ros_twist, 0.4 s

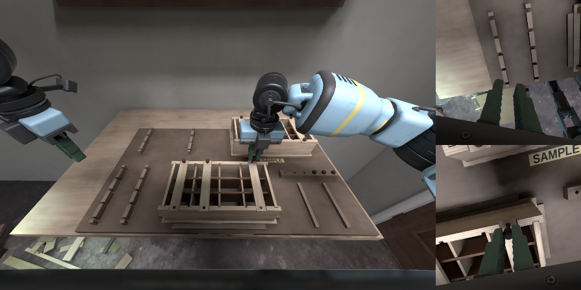R 471 -115 1018, 0 0 -100, -1 -100 0, 11. L 399 344 1108, 0 0 -100, -42 -91 0, 16. Base. Head 0 45. Camera 168 0 1370, 71 0 -71, 0 -100 0

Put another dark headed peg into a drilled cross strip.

right_twist: {linear: {x: -0.002, y: 0.000, z: -0.032}, angular: {x: 0.00, y: 0.00, z: 0.00}}
right_gripper: {position: 0.000}
left_twist: {linear: {x: 0.000, y: 0.000, z: 0.000}, angular: {x: 0.00, y: 0.00, z: 0.00}}
left_gripper: {position: 0.016}
cmd_vel: {linear: {x: 0.000, y: 0.000}, angular: {z: 0.000}}
head: {pan: 0.00, tilt: 0.00}
